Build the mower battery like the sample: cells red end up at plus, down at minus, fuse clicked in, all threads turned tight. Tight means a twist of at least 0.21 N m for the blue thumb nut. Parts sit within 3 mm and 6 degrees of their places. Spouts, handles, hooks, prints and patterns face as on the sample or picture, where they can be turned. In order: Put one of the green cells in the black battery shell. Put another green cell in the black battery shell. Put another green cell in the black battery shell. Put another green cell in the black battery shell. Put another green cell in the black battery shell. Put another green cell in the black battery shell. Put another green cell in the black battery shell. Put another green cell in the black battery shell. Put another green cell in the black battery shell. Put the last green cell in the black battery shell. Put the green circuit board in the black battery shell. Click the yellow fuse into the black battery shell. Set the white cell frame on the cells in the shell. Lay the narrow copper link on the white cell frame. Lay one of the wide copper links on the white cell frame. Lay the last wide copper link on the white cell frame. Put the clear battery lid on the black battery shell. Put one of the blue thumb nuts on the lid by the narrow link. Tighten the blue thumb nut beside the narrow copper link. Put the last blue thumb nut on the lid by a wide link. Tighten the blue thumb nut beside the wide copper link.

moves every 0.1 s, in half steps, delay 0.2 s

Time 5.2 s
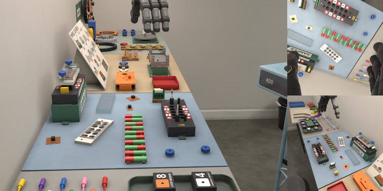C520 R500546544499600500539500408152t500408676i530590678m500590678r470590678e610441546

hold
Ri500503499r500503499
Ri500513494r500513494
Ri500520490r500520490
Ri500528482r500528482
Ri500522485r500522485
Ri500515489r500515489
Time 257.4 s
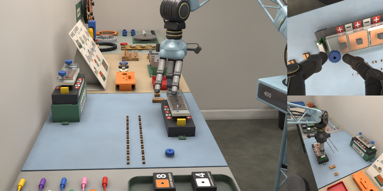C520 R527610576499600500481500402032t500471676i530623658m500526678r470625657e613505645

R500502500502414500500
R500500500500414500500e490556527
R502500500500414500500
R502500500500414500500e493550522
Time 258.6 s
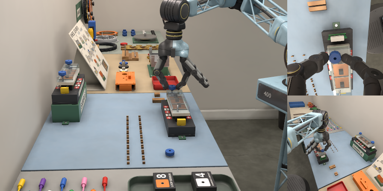C520 R527610576499600500600501492025t500475676i530623658m500523678r470625657e608534659

R500500500500568500500t500510497i500496503m500487495r500494505
R500500498500582500500t500513496i500492506m500483494r500491508e507460486
R500500500500588500500t500512496i500493506r500492507
R500500500500588500500t500512496i500495504r500492506e509454484
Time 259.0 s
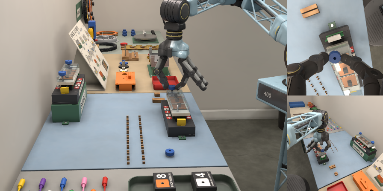C520 R527610576499600500592501461023t500476676i530617663m500521677r470621660e608531658

R500498498500588500500i500497502r500492506
R500498500498588500500r500493505e510454479
R500498498498588500500
R500500498500586502500i500498501e509454477
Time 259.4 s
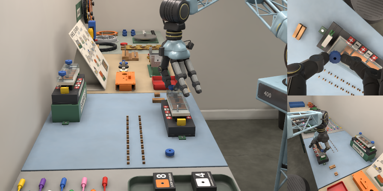C520 R527610576500600500553500415022t500476676i530610669m500521677r470609669e610521654

R500500498500586500500i500497502
R500498498500588500500e508450472
R500498500500588500500i500496502
R500500498500588500500i500498501e506448466
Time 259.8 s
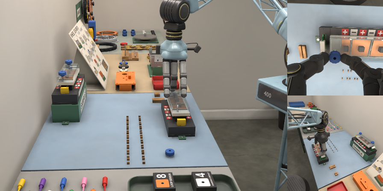C520 R527610576499600500495500400022t500476676i530607671m500521677r470606671e611511649

R500500500500586500500
R500498500498586500500i500497501e508448463
R500498500500588502500e505448460
R500500500500588502500
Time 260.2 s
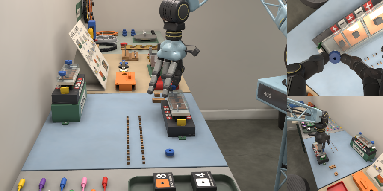C520 R526610576500600500438500421022t500476676i530604672m500521678r470606671e612500641

R500500500500588500500i500495502
R500498500498588500500e502448448
R498498500498588500500i500495502
R500500500500586500500e500452447
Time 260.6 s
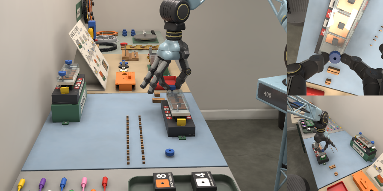C520 R526610576499600500404500471022t500476676i530599674m500521678r470606671e613489632

R500500500500586500500
R500498500500586500500e499456443
R500498500500588500500
R500500500500588500500e496460439
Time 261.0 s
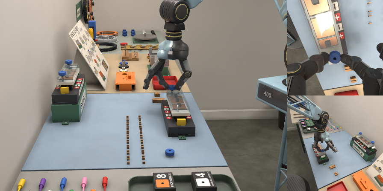C520 R526611576500600500405500531022t500476676i530596676m500521678r470606671e613479621

R500498500500588502500
R500500500500588502500e497466443
R500500500500588500500
R500500500500586500500
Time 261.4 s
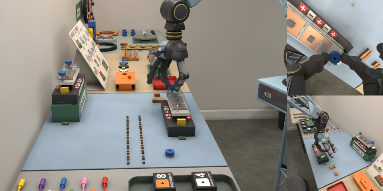C520 R526610576499600500440499580022t500476676i530596676m500521678r470606671e612470608

R500498500500586500500e493474444
R500498500500586500500
R500500502500588500500e494482454
R500500500500588500500
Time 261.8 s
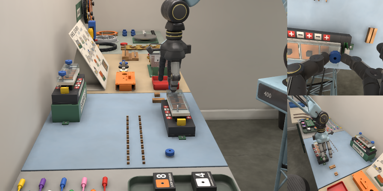C520 R527610576499600500497500600022t500476676i530596676m500521678r470606671e611464597

R502500500500588500500t500506498m500492497r500501499
R500498500500586500500t500499500m500499500r500501500e494486458
R502500500500584500500m500501500
R502500500500580500500t500499500r500502499e495490470
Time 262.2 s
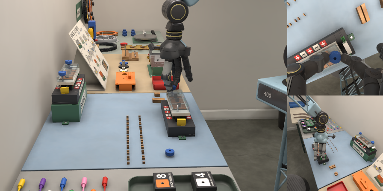C520 R527611576499600500556500583023t500476676i530596676m500521678r470605672e609461587

R500500500500560500500t500499500m500501500
R500500500500530500500r500499501
Rt500497500m500503500r500499500
hold
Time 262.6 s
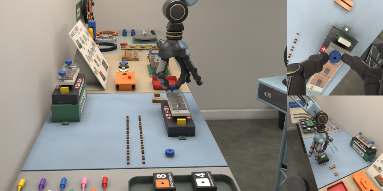C520 R527611576499600500588501548027t500474676i530596676m500523678r470607671e608459581

Rt500497499
R500500500500496500500t500499500i500511495r500507495
R500498500500472500500i500517491r500516489
R500496500500444500500i500517490r500515490e507504521
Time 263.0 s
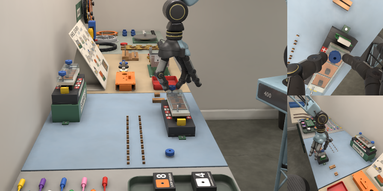C520 R527611576499600500588501547032t500471676i530596676m500526678r470601675e608459580

R500498502500424500500i500516489r500518486
R500498502500418500500i500514490r500513490e509510537
R498500500500414500500i500510492
R498500500500414500500i500505495r500509493e508516545
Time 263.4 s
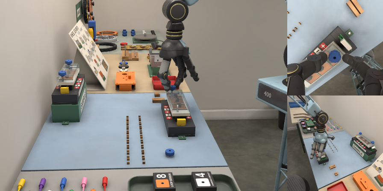C520 R527610576499600500563500577032t500471676i530616664m500526678r470614666e609460584

R500500500500414500500i500502498e509518547
R500500500500414500500i500505496
R500498500500414500500i500505496r500502498e508520552
R498500498500416500500
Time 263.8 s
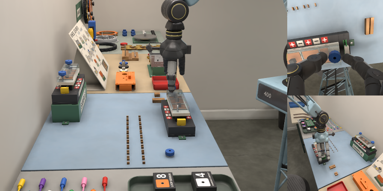C520 R527610576499600500508500600032t500471676i530620661m500526678r470623659e611463592

R500500500500416500500r500502498e508528560
R500500500500414500500r500503497
R500500500500414500500e507536564
R500500500500416500500
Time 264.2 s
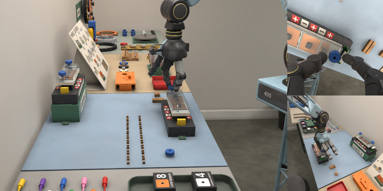C520 R526610576499600500450499587032t500471676i530624658m500526678r470622659e612467602

R500500498500416500500e505542565
R500500498500414500500
R500500500500414500500e500548564
R500500500500414498500
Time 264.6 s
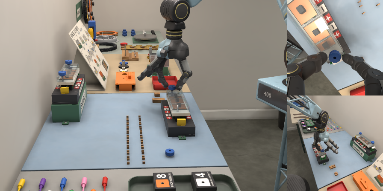C520 R526610576499600500410499544032t500471676i530623658m500526678r470622659e613474615

R500500498500416498500e499552560
R500502498500416500500
R500502498500414500500e498554554
R500500500500414500500e496554552
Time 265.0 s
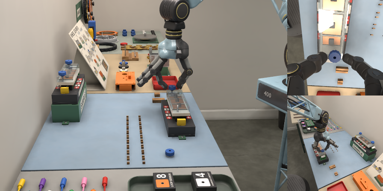C520 R526610576499600500401499485032t500471676i530623658m500526678r470622659e614484627

R500500500500414500500e495556550
R500500500502416500500
R502500498502416500500e493554541
R500500498500414500500
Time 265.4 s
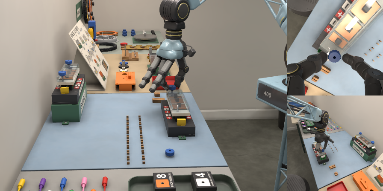C520 R526610576499600500427499432032t500471676i530623658m500526678r470622659e613495638

R502502500500414500500e494558538
R502500500502414500500
R502500498502414500500e491552531
R500500500500414500500
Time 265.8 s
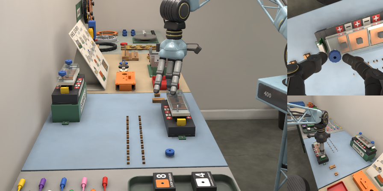C520 R527610576499600500478500402032t500471676i530623658m500526678r470622659e612506646

R500502500500416500500e493556530
R500500500502416500500
R502500500502414500500e491550523
R500500500500414500500
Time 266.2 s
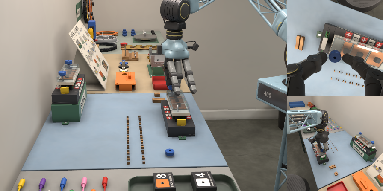C520 R527610576499600500537500407032t500471676i530623658m500526678r470622659e611516652

R500502500500414500500e490552521
R500502500502416500500t500502500m500498500r500502498
R500502500502420500500t500505500m500495500e489544515
R502502500500430500500t500505500m500495500
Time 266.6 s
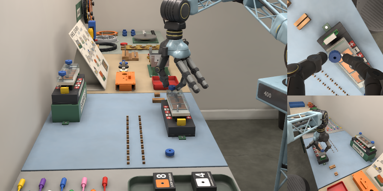C520 R527610576499600500583501445032t500471676i530623658m500526678r470622659e610526656

R500502500500456498500t500505500m500495500r500503497
R500500500500486500500t500501500m500499500
R500500498502526500500t500505498i500500499m500493497r500502498e502486498
R502500500500558500500t500509497i500496503m500486495r500499501
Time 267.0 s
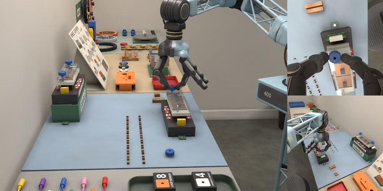C520 R527610576500600500598500482025t500475676i530623658m500523679r470621660e608534659

R500500498500578500500t500512496i500493506m500482493r500495504e507460486
R500498498500584500500i500493506r500493506
R500500498500586500500t500512496i500494504m500483494r500492506e506454482
R500498500500588500500i500495504r500493505
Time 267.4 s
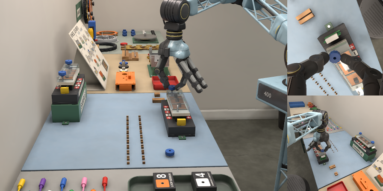C520 R527610576499600500584501445022t500475676i530615665m500521678r470618663e609529657

R500500500498588500500i500495503r500495503e510454481
R500500498500588500500i500494504r500498501e507452478
R500498500500588500500
R500498498500588500500i500495503e506450472
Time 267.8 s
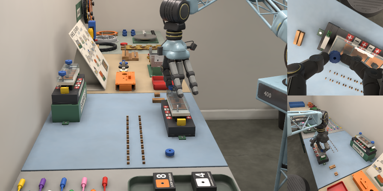C520 R527610576499600500537500407022t500476676i530609669m500521678r470606672e610519653

R500498500499588502500
R500500500498586500500e507452470
R500498500500586500500i500498501e506448466
R500500498500588500500
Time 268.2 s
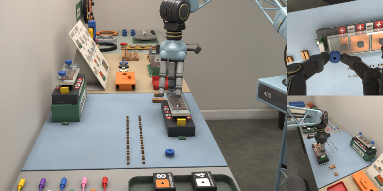C520 R527610576499600500476500403022t500476676i530603673m500521678r470603673e612509647

R500498500500588500500e505446460
R500498500500588500500i500498501
R498500500500586500500e505450458
R500500500500588502500
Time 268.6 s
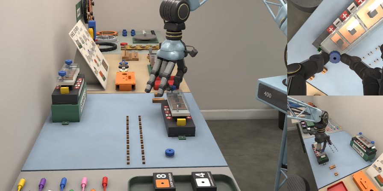C520 R526610576500600500425500434022t500476676i530602673m500521678r470603673e613497639

R500500500499588502500e503450452
R500498500500588500500i500498501
R500500500498586500500e499454449
R500500500500586500500
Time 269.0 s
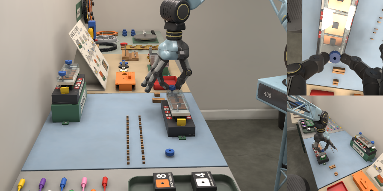C520 R526610576499600500401499489022t500476676i530601674m500521678r470603673e613487630

R500498500500588500500e500456445
R500498500500588500500
R500500500500588500500e499460441
R500500500500586502500
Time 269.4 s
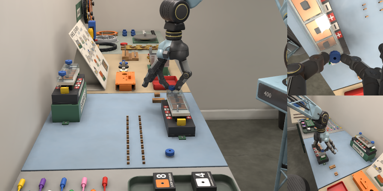C520 R526611576500600500412500548022t500476676i530599675m500521678r470603673e613477618

R500500500500586500500e497466441
R500498500500588500500
R500500500500588500500e494472446
R500498500500588502500
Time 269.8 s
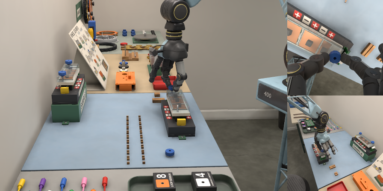C520 R526611576499600500456500590022t500476676i530599675m500521678r470603673e612469606

R500500500500586502500e495476450
R500500500500586500500
R502500500500588500500
R502498500500588500500t500509497i500499500m500487495r500504498e494484456
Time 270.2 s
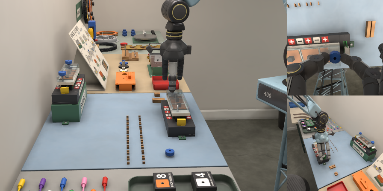C520 R526611576499600500515500599022t500476676i530599675m500521678r470603673e611464594

R502498500500586500500t500503499m500495499r500502499
R500500500500586500500t500499500i500501500m500499500r500501500
R500500500500582500500i500501500m500501500r500498501e494490464
R500500498500572500500m500501500
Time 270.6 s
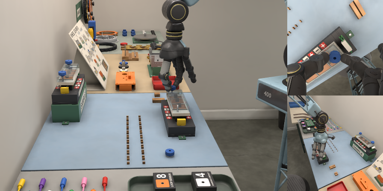C520 R527611576499600500569500572023t500475676i530598675m500521678r470605672e609460586

R500500502500546500500t500499500m500501500r500498501
Rt500497500i500503498m500503500r500503498
R502500500t500496500m500504500
Rm500503499
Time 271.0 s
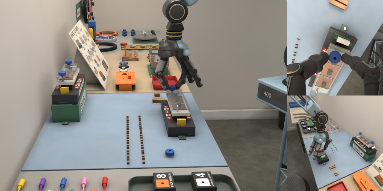C520 R527610576499600500593501537027t500474676i530599675m500524679r470602674e608459579

Rt500499500i500509495r500507496
R500498498500484500500i500515490r500513491
R500498500500458500500i500514490r500513491e506504519
R500498500500432500500i500511492r500509493
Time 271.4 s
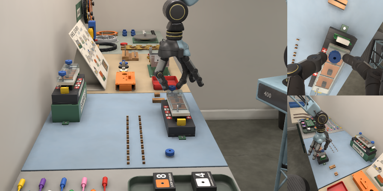C520 R527610576499600500592500538033t500471676i530606671m500527678r470608670e608459579

R500498502500418500500i500510492r500506495e509510539
R500498500500414500500i500507494r500505496
R500500500500414500500i500504496r500505496
R500500500500414500500i500503497r500505496e506516546
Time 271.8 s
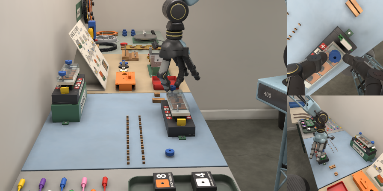C520 R527610576499600500565500576033t500471676i530622660m500527678r470618663e609460584

R498500500500412500500i500505496
R498500502500412500500r500503497e509522555
R498500500500412500500
R500500500500414500500i500501499r500501499e507526558
